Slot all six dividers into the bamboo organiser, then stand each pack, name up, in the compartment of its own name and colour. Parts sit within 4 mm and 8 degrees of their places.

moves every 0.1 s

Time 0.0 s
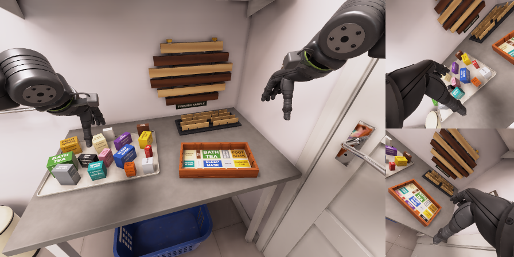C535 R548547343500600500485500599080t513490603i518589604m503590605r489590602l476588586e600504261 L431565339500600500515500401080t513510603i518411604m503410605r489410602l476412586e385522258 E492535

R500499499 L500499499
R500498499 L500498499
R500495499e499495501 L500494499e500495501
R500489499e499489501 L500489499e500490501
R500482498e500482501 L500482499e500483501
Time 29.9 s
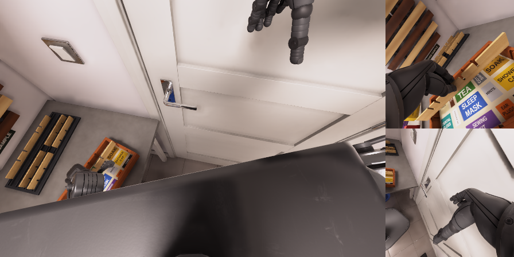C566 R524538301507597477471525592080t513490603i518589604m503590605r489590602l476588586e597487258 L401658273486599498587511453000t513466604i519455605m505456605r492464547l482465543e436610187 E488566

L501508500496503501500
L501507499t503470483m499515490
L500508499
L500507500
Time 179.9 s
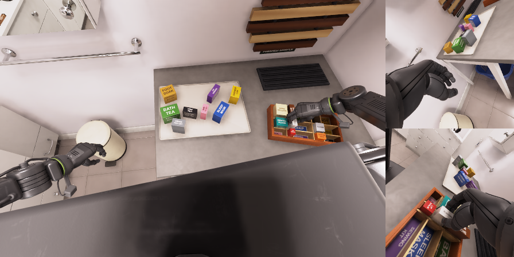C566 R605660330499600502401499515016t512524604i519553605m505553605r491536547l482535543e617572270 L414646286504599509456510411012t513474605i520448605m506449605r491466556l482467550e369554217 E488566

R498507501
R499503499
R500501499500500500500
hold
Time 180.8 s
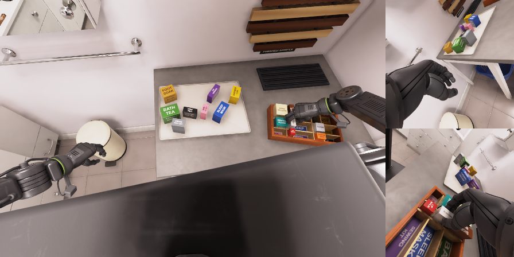C566 R605661330500600502401500515017t512524604i520553605m506554605r491536547l482535543e616574271 L414646286504599509456510411012t513474605i520448605m506449605r491466556l482467550e369554217 E488566

R500497499t500499500i500501500m500501500
R500496499t500499500i500501500m500501500
R500490499t500498500i500502500m500502500e504489501
R499484499t500498500i500503500m500502500
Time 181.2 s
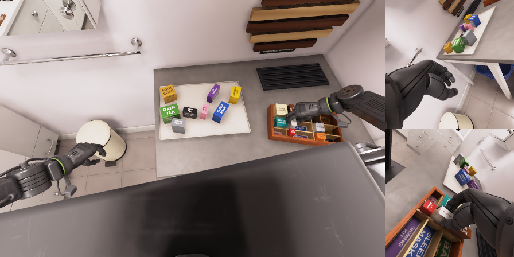C566 R605659330500600502401500515021t512522604i520555605m506556605r491536547l482535543e616573271 L414646286504599509456510411012t513474605i520448605m506449605r491466556l482467550e369554217 E488566

R494479500500502500500t500495500i500506500m500506500r500499501l500500501
R486478501500506500500t500494500i500507500m500507500l500499503
R470483503500512500500r500498505
R454490505500519500500i500503500m500503500r500499504l501498503
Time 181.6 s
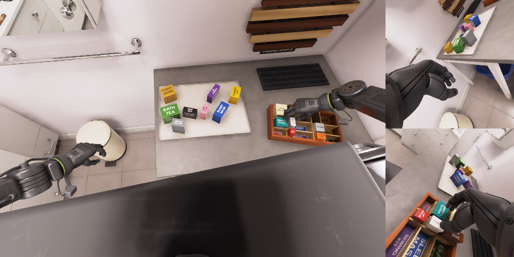C566 R602654331501600501402501520033t512517604i520562605m506562605r491535549l481534545e619565270 L414646286504599509456510411012t513474605i520448605m506449605r491466556l482467550e369555217 E488566

R438496508500526500500l501499503
R428499509500531501500i500501500r500500502l501499502
R428499509500531501500
R431498509501529502500r500500502l500500502
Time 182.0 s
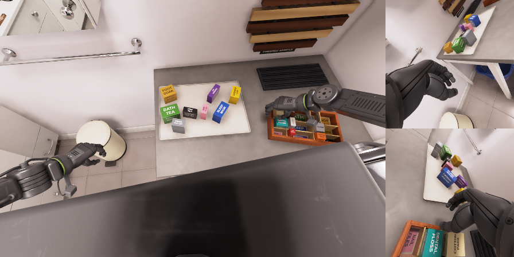C566 R580654334503600500414502551035t512516604i520563605m506563605r492534553l482532548e620562270 L414646286504599509456510411012t513474605i520448605m506449605r491466556l482467550e369555217 E488566

R435498509501526502500
R436497509501525502500r500500502
R437497509501525502500
R436498510502527501500
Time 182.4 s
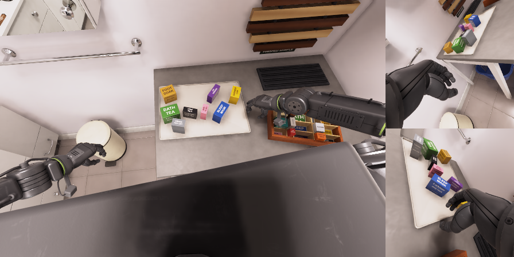C566 R559653336501600499430502572035t512516604i520563605m506563605r492534555l482533550e617569272 L414646286504599509456510411012t513474605i520448605m506449605r491466556l482467550e369554217 E488566

R431498512502531500500r500500501
R425498513502534500500
R421497514502537500500
R419497514502537500500
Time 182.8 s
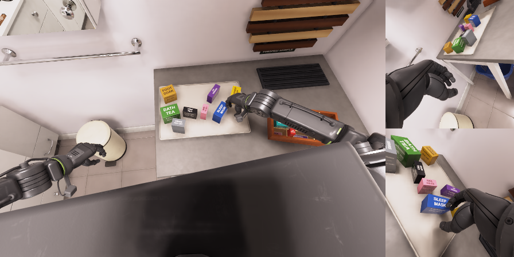C566 R536653340501600499459501591035t512516604i520563605m506563605r492534556l482533550e605591272 L414646286504599509456510411012t513474605i520448605m506449605r491466556l482467550e369554217 E488566

R417498514501537500500e410572511
R419498512501536500500e405558515
R425499510501532500500e407543514
R431499510501529500500e394541492
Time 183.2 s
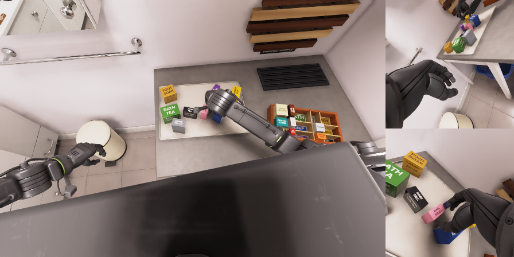C566 R512653344500600500496500600035t512516604i520563605m506563605r492534556l482533550e578611275 L414646286504599509456510411012t513474605i520448605m506449605r491466556l482467550e369554217 E488566

R441505507501525500500e393532479
R449515504500522500500e405521479
R463521501500516499500
R476523500500510499500
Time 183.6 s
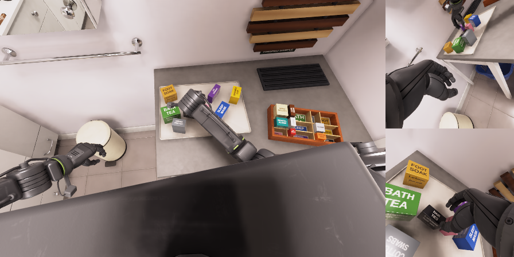C566 R497656346500600500517500598035t512516604i520563605m506563605r492534556l482533550e549620271 L414646286504599509456510411012t513474605i520448605m506449605r491466556l482467550e370554217 E488566

R489518500500505500500
hold
hold
hold
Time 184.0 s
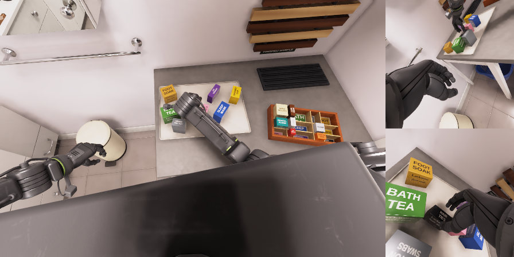C566 R494660346500600500522500598035t512516604i520563605m506563605r492534556l482533550e544620270 L414646286504599509456510411012t513474605i520448605m506449605r491466556l482467550e369554217 E488566

hold
hold
hold
R502500500
hold
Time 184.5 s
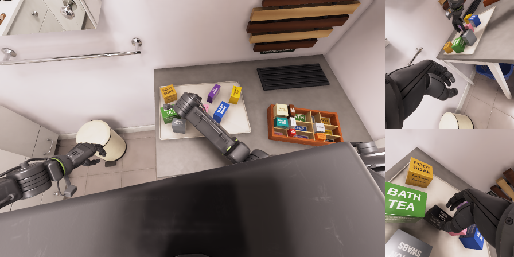C566 R494661346500600500522500598035t512516604i520563605m506563605r492534556l482533550e544620270 L414646286504599509456510411012t513474605i520448605m506449605r491466556l482467550e370554217 E488566

R502500500
hold
hold
R504493502500497500500
R507487505500493500500
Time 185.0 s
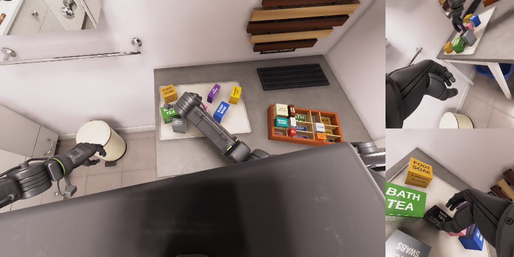C566 R495660347500600500520500598035t512516604i520563605m506563605r492534556l482533550e545619270 L414646286504599509456510411012t513474605i520448605m506449605r491466556l482467550e370554217 E488566

R514484511500485500500
R520486517500478500500
R527490523500470500500
R531494528500464500500
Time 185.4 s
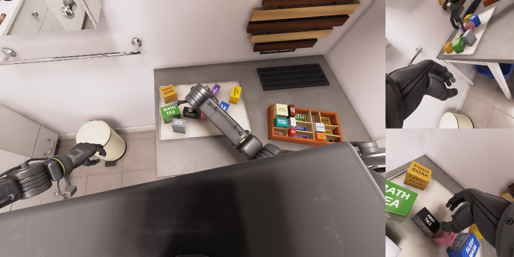C566 R499656351500600500501500600035t512516604i520563605m506563605r492534556l482533550e553618274 L414646286504599509456510411012t513474605i520448605m506449605r491466556l482467550e370554217 E488566

R534497530500460500500
R535498532500459501500
R536499532500458501500
R536499532500459501500
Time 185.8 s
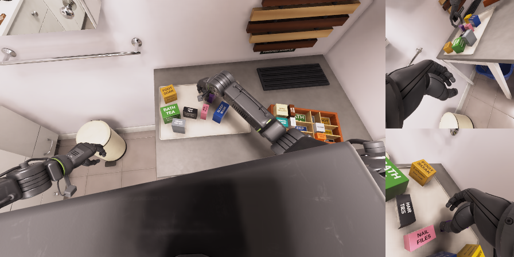C566 R510656362501600500453501588035t512516604i520563605m506563605r492534556l482533550e568612283 L414646286504599509456510411012t513474605i520448605m506449605r491466556l482467550e369554217 E488566

R536499531500460501500
R535499530500462501500
R530503526500468501500
R524507521501474501500
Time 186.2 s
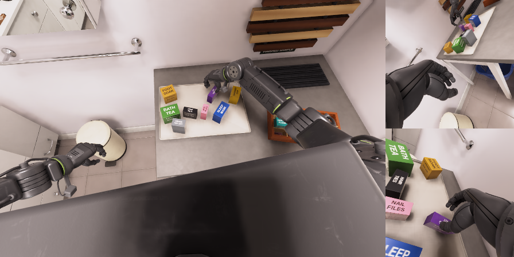C566 R520657371501600499422501563035t512516604i520563605m506563605r492534556l482533550e576602294 L414646286504599509456510411012t513474605i520448605m506449605r491466556l482467550e369554217 E488566

R516511513501483501500
R509512507501490501500
R504509502
hold
